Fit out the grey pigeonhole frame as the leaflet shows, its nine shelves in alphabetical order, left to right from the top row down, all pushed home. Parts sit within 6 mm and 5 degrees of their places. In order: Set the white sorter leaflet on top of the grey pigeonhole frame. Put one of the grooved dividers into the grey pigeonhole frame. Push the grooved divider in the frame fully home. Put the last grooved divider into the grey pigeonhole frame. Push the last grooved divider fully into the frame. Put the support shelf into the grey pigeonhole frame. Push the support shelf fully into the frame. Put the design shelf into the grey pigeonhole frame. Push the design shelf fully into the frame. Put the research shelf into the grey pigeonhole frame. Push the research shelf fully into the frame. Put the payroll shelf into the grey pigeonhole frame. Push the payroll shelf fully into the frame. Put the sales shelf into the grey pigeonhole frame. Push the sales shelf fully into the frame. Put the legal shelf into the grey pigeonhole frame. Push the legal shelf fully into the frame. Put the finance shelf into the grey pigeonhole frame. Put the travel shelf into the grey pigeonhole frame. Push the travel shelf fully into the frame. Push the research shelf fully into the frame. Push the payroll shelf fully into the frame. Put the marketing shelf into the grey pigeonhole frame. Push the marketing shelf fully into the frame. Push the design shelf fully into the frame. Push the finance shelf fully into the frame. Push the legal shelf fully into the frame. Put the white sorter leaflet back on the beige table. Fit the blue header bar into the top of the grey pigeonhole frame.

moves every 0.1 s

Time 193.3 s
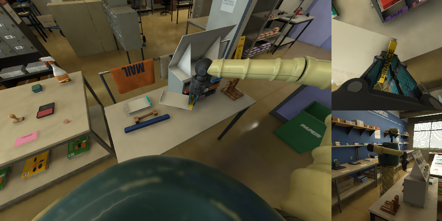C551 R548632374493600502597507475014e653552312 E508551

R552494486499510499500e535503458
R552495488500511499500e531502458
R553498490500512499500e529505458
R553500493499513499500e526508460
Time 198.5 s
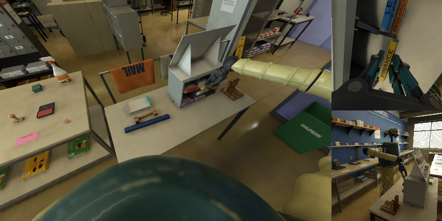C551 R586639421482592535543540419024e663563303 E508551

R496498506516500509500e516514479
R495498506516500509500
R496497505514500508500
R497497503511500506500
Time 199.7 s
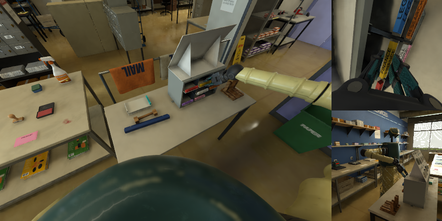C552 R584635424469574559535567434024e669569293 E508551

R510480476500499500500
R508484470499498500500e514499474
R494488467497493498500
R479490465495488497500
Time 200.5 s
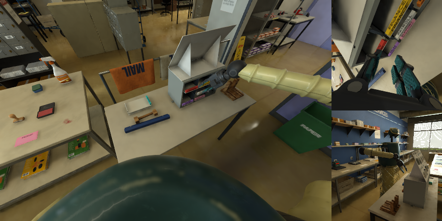C551 R565627399460583539560555443038e672564288 E508551

R446503483494483494500e477490536
R445504487495483494500e474493539
R445505491495484494500e468492543
R446508495496484494500e463493545
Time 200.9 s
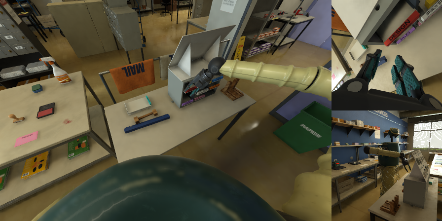C551 R542629394461589522578545456038e660560306 E508551

R446511499496484493500e459497546
R447511503497485493500e456498545
R447513506498485493500e452499544
R448514509498485493500e449500542
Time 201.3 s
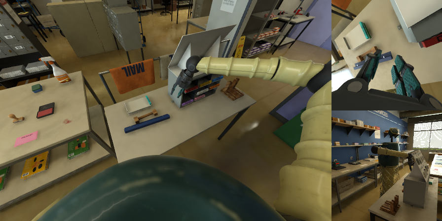C551 R518635396467594509591534474038e641558326 E508551

R450516512498485493500e446504540
R451517515499485493500e446507536
R452519518500485493500e443507533
R454519520501485493500e441508530
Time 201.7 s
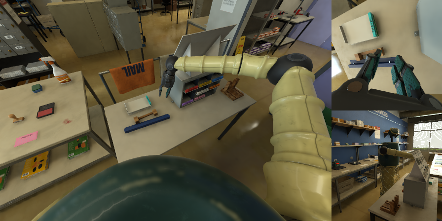C551 R497643403477597501597523496038e616561342 E508551

R456520522501485493500e439510527
R457522523501485492500e438511523
R459524525502484492500e438514519
R461525527503484493500e437515516
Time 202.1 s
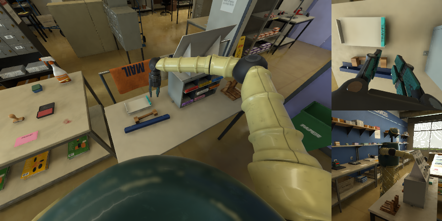C551 R478653414489599497597512520038e588567353 E508551

R464528528503484493500e437516512
R468528527504485493500e441517508
R476527522504488494500e454519504
R485522516503492496500
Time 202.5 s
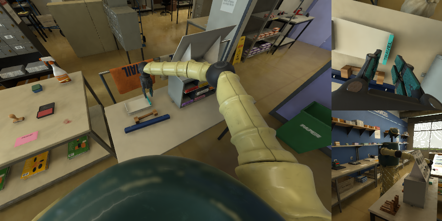C551 R467664423498600498592503539038e563575357 E508551

R494516509503496498500
R499511504
R501507501501500500500
R501504500
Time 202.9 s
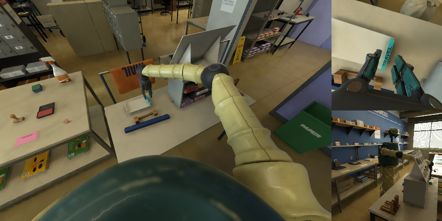C551 R465670426500600500591500542038e558578357 E508551

R500502500
R500501500
hold
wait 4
R501500500
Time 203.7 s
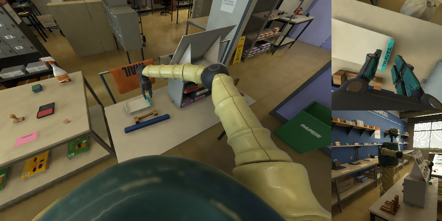C551 R465670426500600500591500542038e558579357 E508551

hold
hold
hold
R500510500
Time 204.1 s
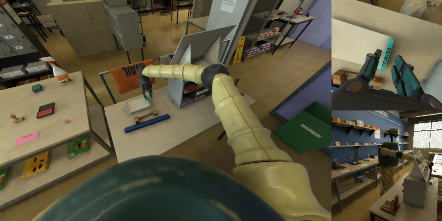C551 R465670426500600500591500542038e558579357 E508551

R500520500500500500492e498513499
R500522500e498515499
R501517501e499511499
R501514500e499509499
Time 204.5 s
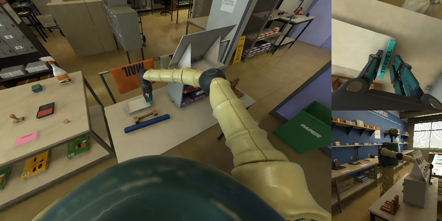C551 R465678426500600500591500542030e557584357 E508551

R500512499
R500508500
R500503500
hold
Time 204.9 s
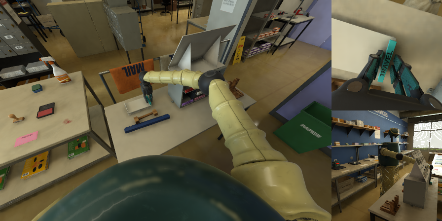C551 R465682426500600500591500542030e556586357 E508551

R500500499500500500470
hold
hold
hold
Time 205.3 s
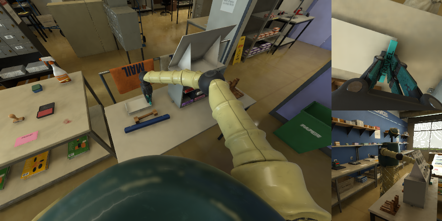C551 R465682426500600500591500542014e556586357 E508551

hold
hold
R501490499
R504481496500501500500
R514480488500503500500e525484500
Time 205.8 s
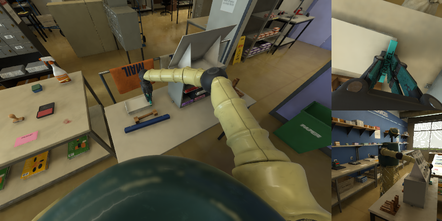C551 R467677424500600501591499541014e558582357 E508551

R525485479500506500500e538485499
R535489473499508501500e548484497
R541492470499509501500
R543496469499509500500e551486492
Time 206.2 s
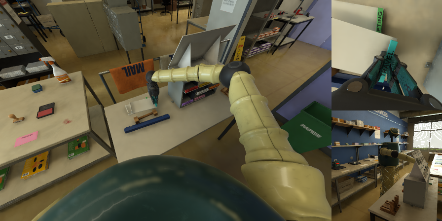C551 R482673412500600502596500530014e578575356 E508551

R544496470498509500500e549488490
R545498470498509500500e548489488
R545499472499509500500e547490486
R546500472499508500500e547494484
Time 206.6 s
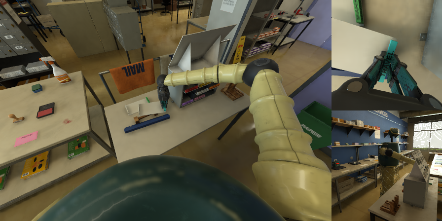C551 R499672401500600501598500518014e599569350 E508551

R546500473499508500500e546492482
R547500474499509500500e545492480
R547501475499509500500e545496478
R548501476499509500500e544495476
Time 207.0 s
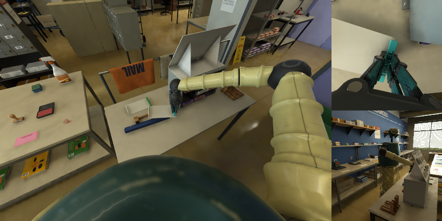C551 R522673388500600501600500503014e619566341 E508551

R549501478499509500500e543494474
R549502479499509500500e541497473
R549502480499509500500e542500470
R549502481499509500500e541499468
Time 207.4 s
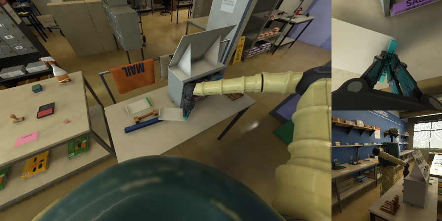C551 R544674379500600500599500490014e638565329 E508551

R550503483500509500500e538498467
R550502485500510500500e537500465
R550502486499510500500e534501465
R551502488499510500500e532500464
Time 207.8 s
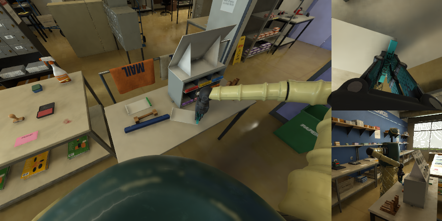C551 R566675372499600500597501475014e654564313 E508551

R552503491500511500500e530501463
R552503494500512500500e528503463
R552502496500512500500e525503464
R552502499500512499500e521503468
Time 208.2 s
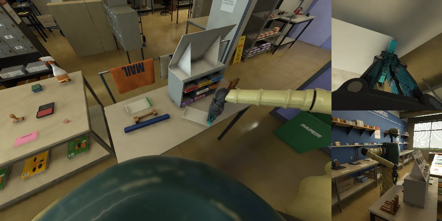C551 R590676370499600500591501458014e667565297 E508551

R551503502500513499500e518504471
R551504507500514500500e515504474
R551504510500515500500e513505476
R549502515500516500500e509505483
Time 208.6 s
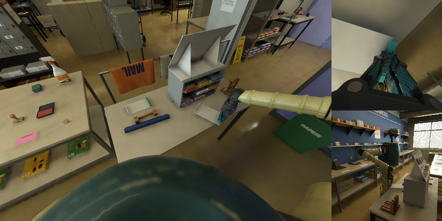C551 R610678372499600500581500441014e674567285 E508551

R547502520501517500500
R543503525501518499500
R538503530500518499500
R530501536500517500500e492503516
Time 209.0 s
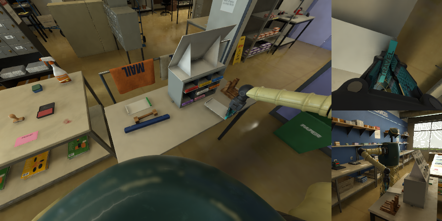C551 R631680385499600499559500420014e674568285 E508551

R522501538501516500500e490507520
R510501533501511499500
R499499528501506499500
R493499519
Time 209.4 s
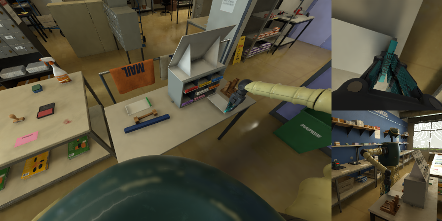C551 R636680397499600499547500412014e668570294 E508551

R493499511
R496499505501500500500
R498499503
R498499502
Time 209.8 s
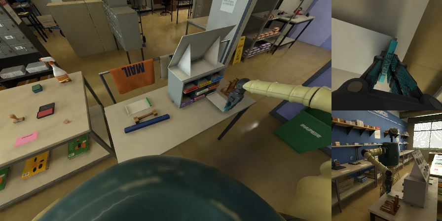C551 R634681401500600500547500412014e667570297 E508551

R498498501501500500500
hold
hold
hold
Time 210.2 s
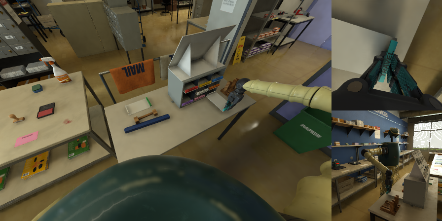C551 R634680401500600501547501412014e667570297 E508551

R499500500
R498500500
hold
hold
hold
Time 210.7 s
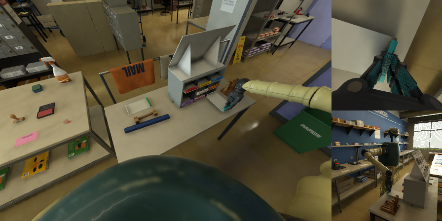C551 R634681401500600500547500412014e667570297 E508551

R497499503
R495499507
R494499509
R495499509
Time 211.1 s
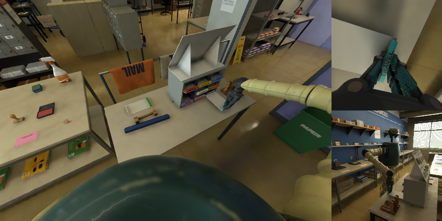C551 R632681403500600501547501412014e665570300 E508551

R497499505
hold
hold
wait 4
R493499511e494506509
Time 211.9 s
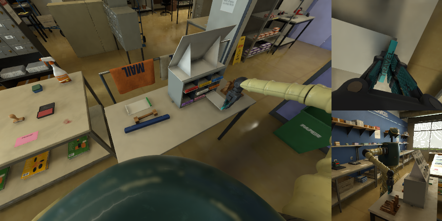C551 R632680405500600501547501412014e664570301 E508551

R486498524
R481499534
R479500537500500500510
R480499534
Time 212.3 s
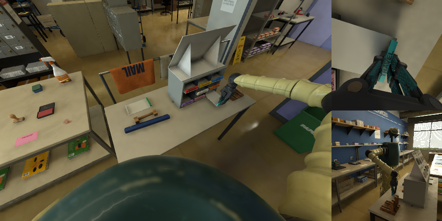C551 R625680418499600500547501412016e655573312 E508551

R482499531e476507525
R484499529e478509522
R486500525502500500500e482507518
R490499517506500502500e496503504
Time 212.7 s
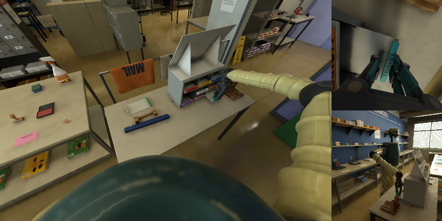C551 R618680431499600501547501412024e645575323 E508551

R495498508510500504500e511502490
R498499504513500507500
R498499504515500509500
R496500505517500509500
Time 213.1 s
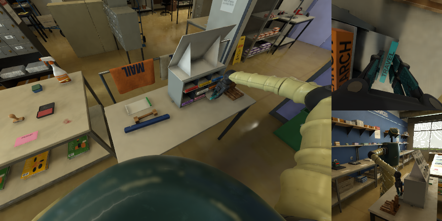C551 R616679434492598515546517413024e651577317 E508551

R495499506517500509500
R496498505517500509500
R497498505517500509500e519514476
R497498505517500509500e517517478
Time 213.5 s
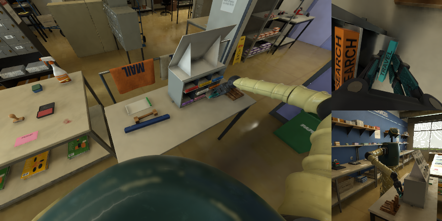C551 R615679437480590539542544421024e660581307 E508551

R496498506517500509500e515517478
R496498505517500510500
R496498505517500510500
R496498505517500509500
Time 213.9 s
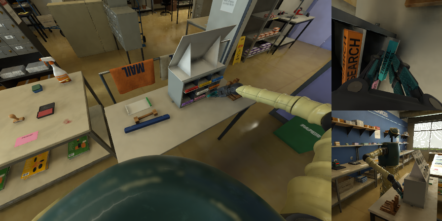C551 R613679440467572561534569436024e665589299 E508551

R496498505517500509500
R497498504515500508500
R498498503511500506500
R497498505507500504500
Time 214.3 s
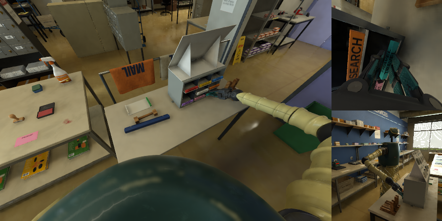C551 R612678442461556573526583451024e667601293 E508551

R495499507
R496500505502500500500
hold
hold
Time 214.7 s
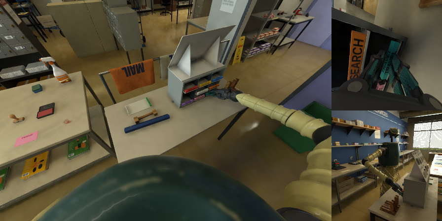C551 R611678444460551576524586455024e666604293 E508551

R503494493
R508488484
R512486477e515491478
R512487475
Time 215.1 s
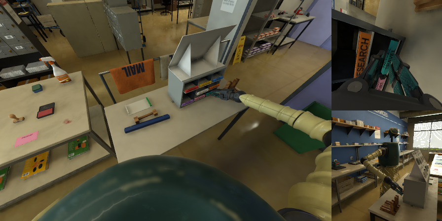C551 R613675439460551576524586455024e670600287 E508551

R507480484
R501472496
R497469502
R495469505e502485500
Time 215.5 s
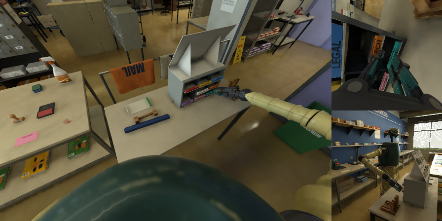C551 R616664434460551576524586455024e674592282 E508551

R493478511
R491491516
R490498518
R491500514
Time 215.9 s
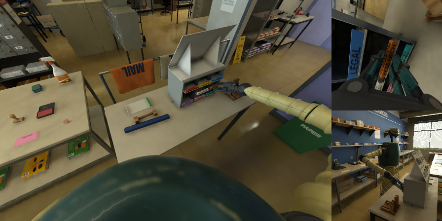C551 R613658440460551576524586455024e672590287 E508551

R493499511
R494498509
R496499506
hold
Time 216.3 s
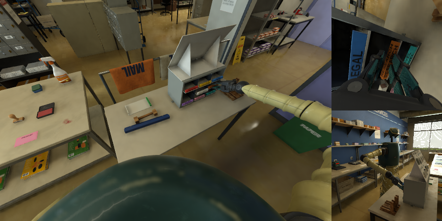C551 R611658444460551576524586455024e670590291 E508551

hold
R503494494
R508489485
R512488476e514495475
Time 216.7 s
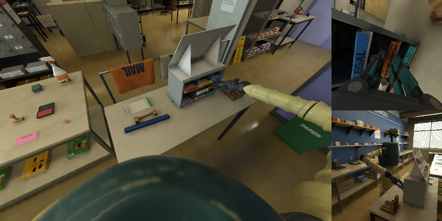C552 R613656440460551576524586455024e672588288 E508551

R511489472e515496471
R499495476
R485500482
R475504487
